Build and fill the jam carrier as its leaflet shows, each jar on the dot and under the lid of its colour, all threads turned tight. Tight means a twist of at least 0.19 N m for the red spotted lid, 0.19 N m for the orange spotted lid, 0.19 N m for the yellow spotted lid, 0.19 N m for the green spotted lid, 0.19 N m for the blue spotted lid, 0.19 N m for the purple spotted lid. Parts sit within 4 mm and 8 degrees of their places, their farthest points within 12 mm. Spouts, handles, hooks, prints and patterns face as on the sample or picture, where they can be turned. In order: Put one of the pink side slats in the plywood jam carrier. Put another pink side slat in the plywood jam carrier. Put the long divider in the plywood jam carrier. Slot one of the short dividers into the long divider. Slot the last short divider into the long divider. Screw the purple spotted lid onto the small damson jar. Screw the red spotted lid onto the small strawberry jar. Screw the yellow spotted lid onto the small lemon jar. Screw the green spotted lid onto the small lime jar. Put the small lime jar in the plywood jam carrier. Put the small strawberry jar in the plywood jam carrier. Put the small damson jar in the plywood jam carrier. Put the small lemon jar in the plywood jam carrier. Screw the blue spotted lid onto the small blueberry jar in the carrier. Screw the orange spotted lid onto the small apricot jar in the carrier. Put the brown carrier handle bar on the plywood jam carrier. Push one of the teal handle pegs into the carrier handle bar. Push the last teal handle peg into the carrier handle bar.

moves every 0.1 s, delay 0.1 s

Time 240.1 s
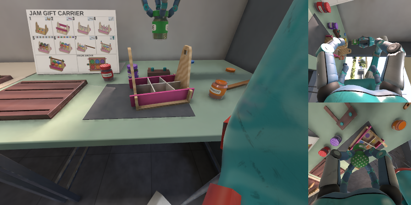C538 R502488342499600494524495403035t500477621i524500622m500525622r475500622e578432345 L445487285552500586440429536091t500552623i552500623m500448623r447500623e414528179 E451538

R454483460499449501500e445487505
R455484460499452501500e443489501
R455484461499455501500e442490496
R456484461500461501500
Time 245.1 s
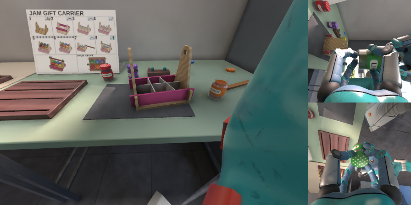C538 R446472284495600496454495411035t500477621i524500622m500525622r475500622e512404315 L445487285553501585441429538033t500534622i513500617m500487616r465500621e414528180 E451538

R501498500500501501500 Lt500491497i495501498m498504498r515501497
R501498500500499501500 Lt500501500i501500500m500499500r500500501
R500498499500497500500 Lt500501500i502500500m500498500r499500500
R500498499500497500500 Lt500502500i504500500m500496501r498500500
Lt500502499i505500500m500495501r497500500
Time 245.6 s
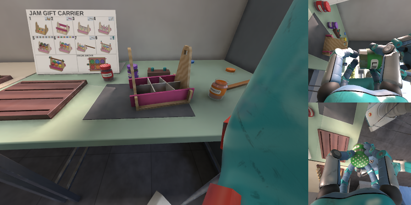C538 R445472284495600496457494410035t500477621i524500622m500525622r475500622e512405316 L445487285553500585440429537037t500538623i514500617m500487616r463500622e414528179 E451538

R501498500501499501500 Lt500511500i524500505m500476505r487500501
R501498500501498500500 Lt500520500i532500506m500467506r481500501
R502499500500498500500 Lt500516500i529500505m500471505r486500501
R504499504 Lt500505500i518500502m500482502r495500500
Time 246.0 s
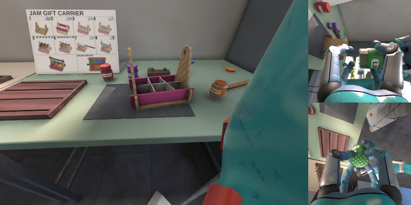C538 R445472284495600497460495408035t500477621i524500622m500525622r475500622e512405316 L445487285552500586440429537078t500553623i539500622m500461622r448500623e414528179 E451538

R508499511500499500500 Lt500497500i509500500m500491500r501500500
R514499522
R518500533500499500500
R518505544500497500500
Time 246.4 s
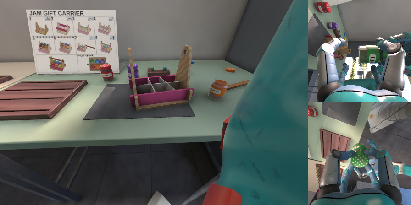C538 R449472290495600496461495408035t500477621i524500622m500525622r475500622e516405320 L445487285552500586440429536091t500553623i551500623m500449623r447500623e414528179 E451538

R515511552500496500500 Li501500500m500499500
R511516554500494499500e518515524
R509518554501491499500
R508521554501489500500
